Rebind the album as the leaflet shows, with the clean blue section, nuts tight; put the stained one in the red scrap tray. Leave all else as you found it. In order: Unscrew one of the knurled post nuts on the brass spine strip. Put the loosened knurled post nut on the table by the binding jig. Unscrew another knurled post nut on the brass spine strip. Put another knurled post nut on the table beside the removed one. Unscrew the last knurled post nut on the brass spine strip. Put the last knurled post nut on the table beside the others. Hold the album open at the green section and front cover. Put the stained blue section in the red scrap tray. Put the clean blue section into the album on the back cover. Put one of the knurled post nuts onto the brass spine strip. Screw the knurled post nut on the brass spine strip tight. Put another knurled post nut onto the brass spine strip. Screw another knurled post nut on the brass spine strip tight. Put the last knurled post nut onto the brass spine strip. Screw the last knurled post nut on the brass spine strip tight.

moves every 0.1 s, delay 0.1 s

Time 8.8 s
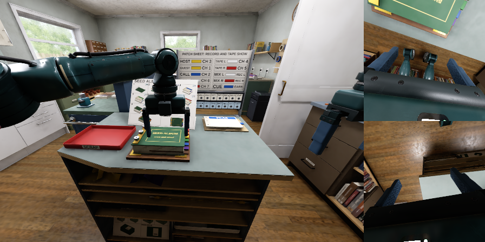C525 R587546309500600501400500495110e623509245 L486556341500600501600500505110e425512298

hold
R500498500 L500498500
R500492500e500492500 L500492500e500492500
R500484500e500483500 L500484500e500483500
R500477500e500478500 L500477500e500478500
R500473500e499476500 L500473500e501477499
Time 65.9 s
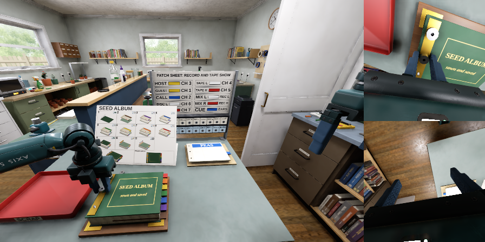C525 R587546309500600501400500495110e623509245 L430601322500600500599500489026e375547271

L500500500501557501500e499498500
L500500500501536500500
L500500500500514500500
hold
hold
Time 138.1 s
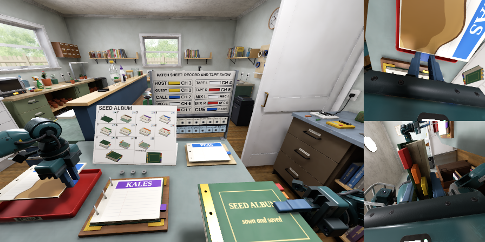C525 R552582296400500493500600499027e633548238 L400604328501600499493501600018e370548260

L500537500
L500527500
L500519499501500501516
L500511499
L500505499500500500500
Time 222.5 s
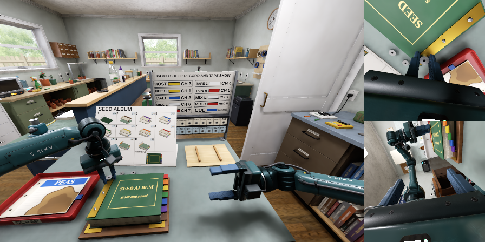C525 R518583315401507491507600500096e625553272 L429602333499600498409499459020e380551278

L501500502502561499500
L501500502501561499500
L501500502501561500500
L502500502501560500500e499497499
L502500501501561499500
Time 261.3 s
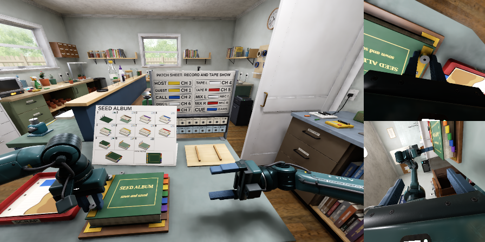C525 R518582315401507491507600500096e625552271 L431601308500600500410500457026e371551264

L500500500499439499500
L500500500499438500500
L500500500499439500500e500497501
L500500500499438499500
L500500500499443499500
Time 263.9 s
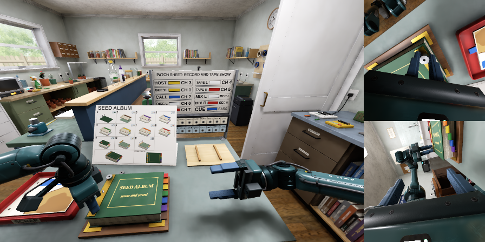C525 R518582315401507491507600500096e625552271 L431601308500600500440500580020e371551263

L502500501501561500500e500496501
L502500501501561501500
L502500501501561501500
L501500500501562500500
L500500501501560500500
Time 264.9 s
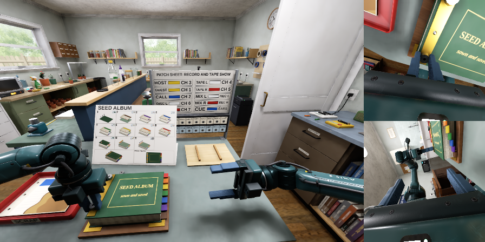C525 R518582315401507491507600500096e625552271 L431601307500600499600500498019e371551264

L501500502502561501500
L501500502502557501500
L501500501501537500500
L502500501500511500510
L502500501500478499507e501497501
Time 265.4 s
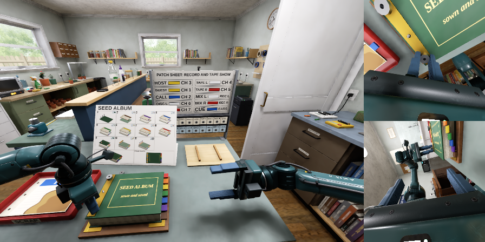C525 R518582315401507491507600500096e625552271 L431601308500600500571500430023e372551264

L501500501500453499500
L499500500499441499500
L500500499499439499500
L500500500499439499500
L500500500499438500500e500497501
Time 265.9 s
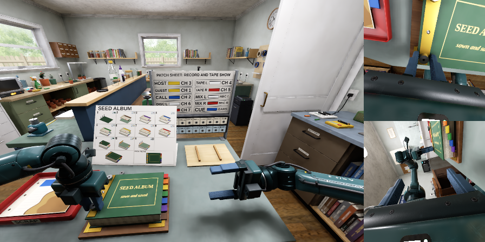C525 R518582315401507491507600500096e625552271 L432601308501600500598499522026e371552263

L500500500499438500500
L500500500499439499500
L500500500499439499500
L500500500499439499500
L500500500499439499500
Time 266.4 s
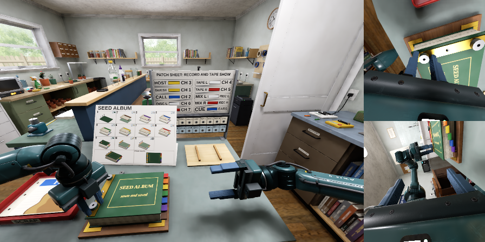C525 R518582315401507491507600500096e625552271 L431601308500600500532500595026e371551264

L500500500499440499500e499497499
L500500500499440500500
L500500500499439500500
L500500500499439499500
L500500500499440499500
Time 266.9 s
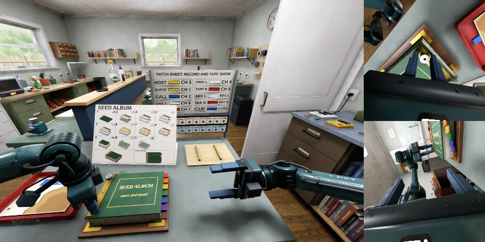C525 R518581315401507491507600500096e625552271 L431600308501600500422501562026e371551264

L500500500499439500500
L500500500499438500500e500499500
L500500500499438500500
L500500500499439499500
L500500500499439499500
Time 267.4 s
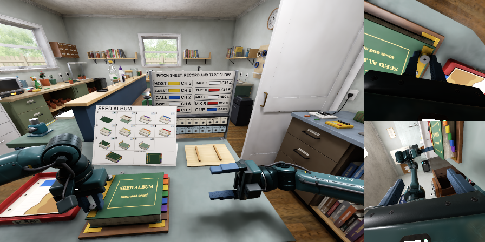C525 R518582315401507491507600500096e625552271 L431601308500600500406500467026e371552264

L500500500499438500500e500497501
L500500500499439500500
L500500500499439499500
L500500500499439499500
L500500500499443500500
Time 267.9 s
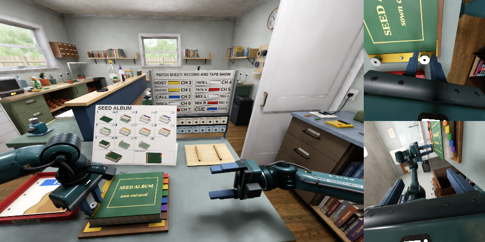C525 R518582315401507491507600500096e625552271 L431601308501600500489500401026e371551264

L500500500499463500500
hold
L500500500500498500500
hold
hold
L500500500500501500483
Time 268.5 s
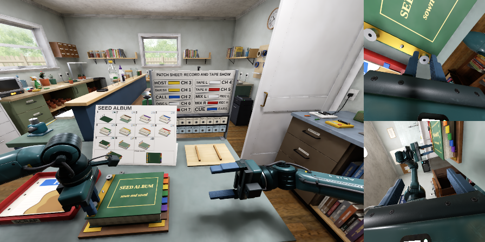C525 R518582315401507491507600500096e625552271 L431601308500600500532500405026e372552264

L500500500500505500500
L500500500501526500500
L500500500501548500500e499496499
L500500500501559501500
L500500500501560501500
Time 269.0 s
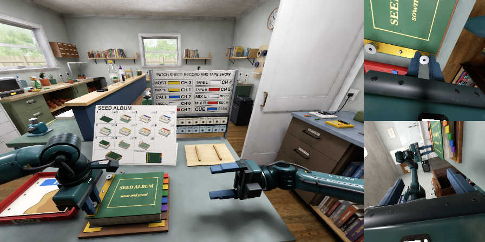C525 R518581315401507491507600500096e625552271 L432600308501600500496500400020e371551264

L500500501502561500500
L500500501502561500500
L500500501502561500500
L500500501502560500500
L500500501502561500500e500498499
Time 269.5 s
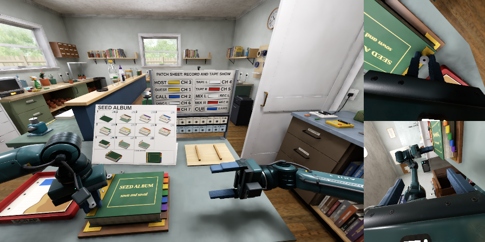C525 R518581315401507491507600500096e625552271 L431600308500600499405500469020e371551264

L501500501502562500500
L501500501502561500500
L501500501501562500500
L501500501501561500500e501498501
L501500501501562500500
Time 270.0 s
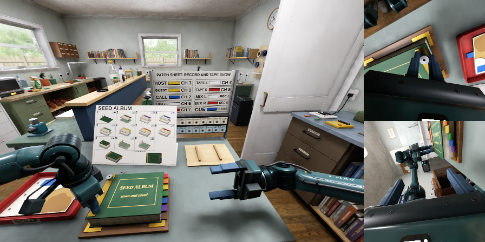C525 R518582315401507491507600500096e625552271 L431601308500600499423500564020e371552264

L502500501502561500500
L501500500501562500500
L500500500501561501500
L500500500501561501500
L500500501501561501500e500497501
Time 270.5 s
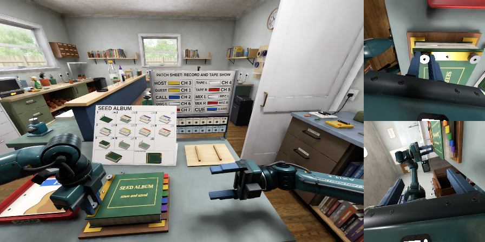C525 R518582315401507491507600500096e625552271 L431601308500600499525500597019e371552264

L500500501501561500500
L500500501502561500500
L500500501502562500500
L500500501502562500500
L501500501501561500500e500499500
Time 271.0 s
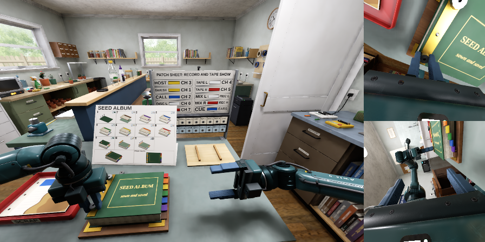C525 R518582315401507491507600500096e625552271 L431601308500600499598500520019e371551264

L501500501501562500500
L501500501502558500500
L501500501501537500500
L501500501501514500500
hold
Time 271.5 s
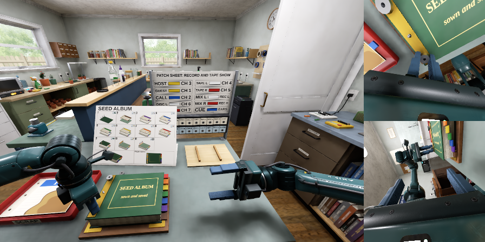C525 R518582315401507491507600500096e625552271 L431602308500600499572499430019e371552264

hold
L501500501500501500510
L501500501500501500507
hold
hold
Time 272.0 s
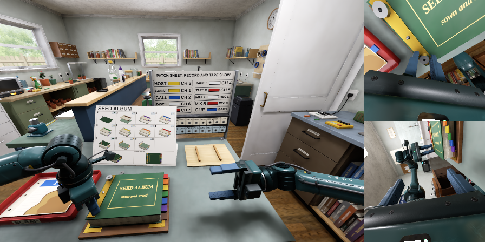C525 R518582314401507491507600500096e625552271 L431602308500600499569500428026e371552264

L500500500500488500500
L500500500500468499500
L500500500500453499500e499496499
L500500500499448500500
L500499500499448500500
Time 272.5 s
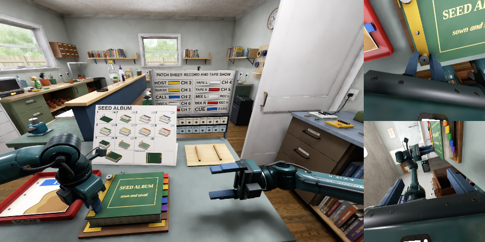C525 R518581315401507491507600500096e625551271 L431600308500600500595500470026e371550263

L500500500499448499500
L500501500499448499500
L500500500499448499500
L500500500499448500500
L500500500499448500500
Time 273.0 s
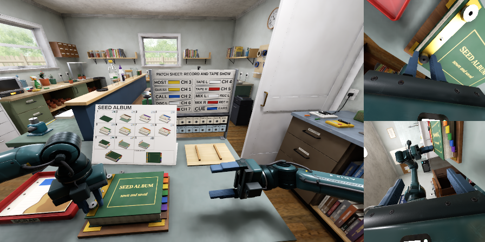C525 R518581315401507491507600500096e625552271 L431600308501600500580500561026e371550264

L500500500500448500500e500497500
L500500500500448499500
L500500500500459499500
L500501500499479500500
L500500500
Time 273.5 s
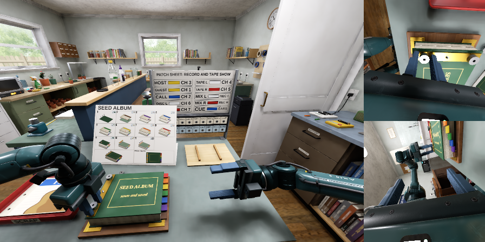C525 R518581315401507491507600500096e625552271 L431601308500600500508500600026e371551263

L500500500500500500500
hold
L500499500500501500484
L501499500500501500500
L501499500501512500500
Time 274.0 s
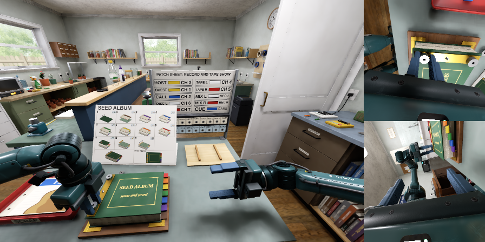C525 R518581315401507491507600500096e625552271 L431601308500600499507501600019e371551264

L500499500501532500500
L500499500501547500500
L500499500501552500500
L501499500501545500500
L501499501501532500500
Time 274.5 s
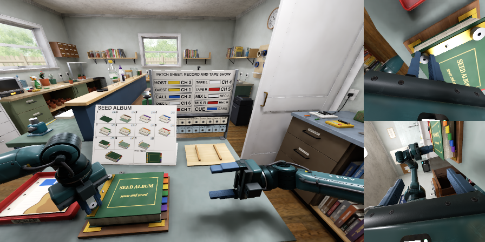C525 R518581315401507491507600500096e625552271 L431601308500600499568500574019e371551264

L501499501501522500500e500497500
L501499501501518500500
L500499500501518500500
L501499500501518500500
L501499501501518500500
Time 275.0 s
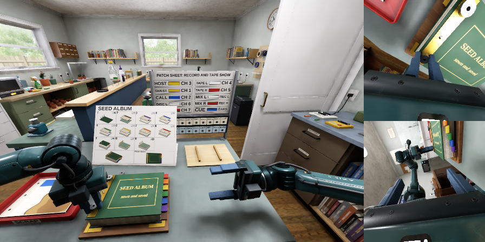C525 R518582314401507491507600500096e625552271 L431602308500600499590500543019e371551264

L501499501501518500500
L501499501501518500500
L501499501501518500500
L501499501501518500500
L501499501501518500500
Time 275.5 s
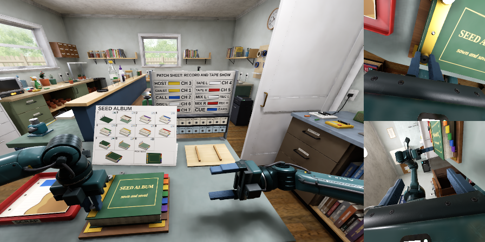C525 R518582315401507491507600500096e625552271 L431602308500600500599500512019e372552264

L501499500501518500500
L500500500500494500500
hold
hold
hold
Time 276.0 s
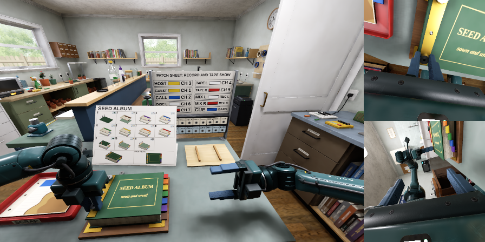C525 R518582315401507491507600500096e625552271 L431602308500600500600500509019e371552264

hold
L500500499500500500510
L500500499500500500507
hold
hold
L500494501499497499505
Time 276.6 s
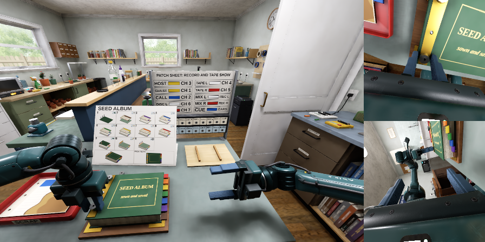C525 R518582315401507491507600500096e625552271 L431601308500600500600500509029e371552264

L500484501499491499500
L500478505500487500500
L500480513500486500500
L499487525500486500500
L498495536500486500500
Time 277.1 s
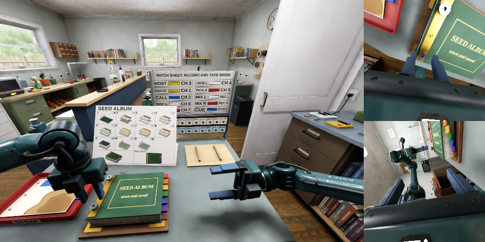C525 R518582315401507491507600500096e625552271 L431593313500600500595500530034e373550268

L498499544500486500500
L498500548500486500500
L497501550500486500500e519497526
L497501549500486500500
L497504547501486500500
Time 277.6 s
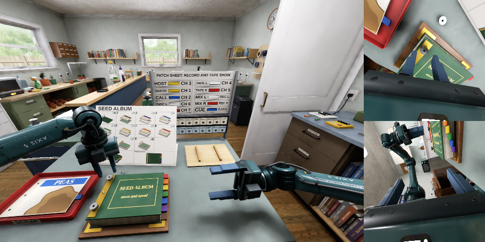C525 R518582315401507491507600500096e625552271 L430593336500600499586500551034e381550279

L498509542501486500500
L499518533500486500500
L499529522500486500500
L499533511501486500500
L499528504501486501500
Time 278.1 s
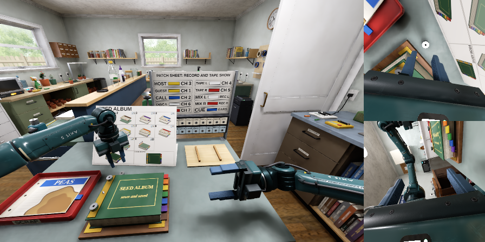C526 R518583314401507491507600500096e625552271 L429603353501600499568500573034e391554289

L500518500501489500500
L500508500500494500500
L500502500500498500500
hold
hold
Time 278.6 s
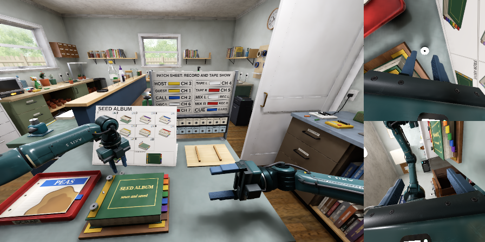C525 R518583315401507491507600500096e625552271 L429608354500600500560500580034e391556289

L499507500
L498515501
L498519501
L499517501
L500516500
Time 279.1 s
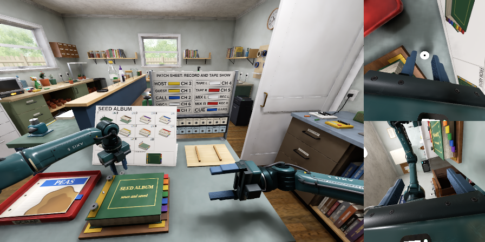C525 R518583315401507491507600500096e625552271 L428614354500600499560500580034e391558289

L500513500
L500508500
hold
L500500500
L500500500500500500481
hold
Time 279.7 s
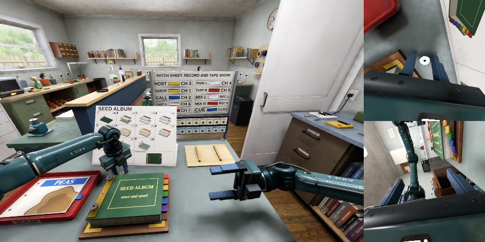C525 R518583315401507491507600500096e625552271 L428619354500600500560500580034e392560289

hold
hold
hold
hold
L500493500500477500494
L500486500499454500500
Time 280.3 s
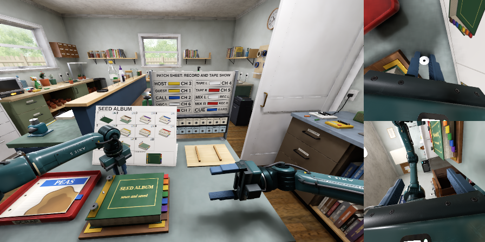C525 R518583315401507491507600500096e625552271 L428619354500600500560500580020e392560289

L500478500499444499500
L500474500499443499500
L499470500499444500500
L500467500499443500500
L501468498499442500500
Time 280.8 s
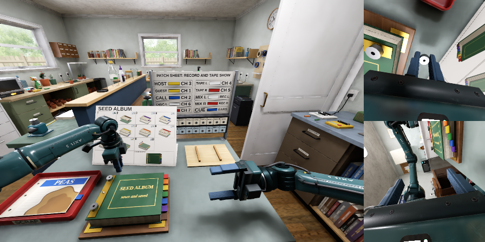C525 R518583315401507491507600500096e625552271 L428605354500600500460500592020e391555289

L501472496499443500500
L500478490499443500500e494490496
L501484484499443499500
L501492477499443499500
L502496472499443499500
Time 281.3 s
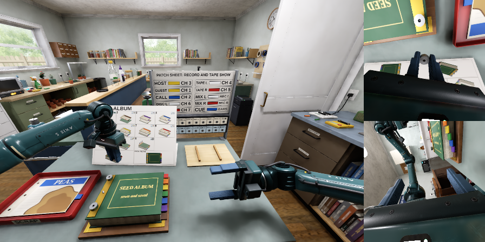C525 R518582315401507491507600500096e625552271 L428593350500600500402500521020e389551288

L502499468499443500500
L503500467499443500500
L503500466499442499500
L502500467499443499500
L502500470498443499500
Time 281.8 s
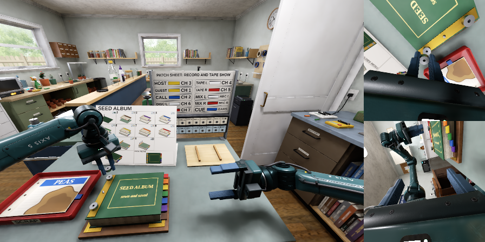C525 R518582315401507491507600500096e625552271 L430592332500600501441501420020e379553277

L502500475498443499500e491498488
L502500482499443499500e493498490
L501500487499447499500e495498493
L500500493499466499500
hold
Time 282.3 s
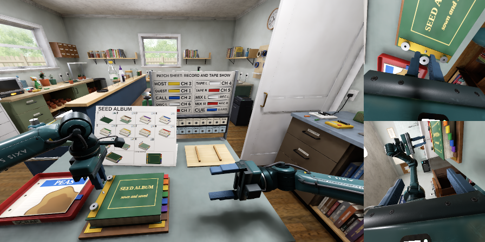C525 R518582315401507491507600500096e625552271 L431592321500600500535500406020e376552272

hold
L500500500500500500500
hold
L500502500
L499508500500498500500
L498514500500496500500
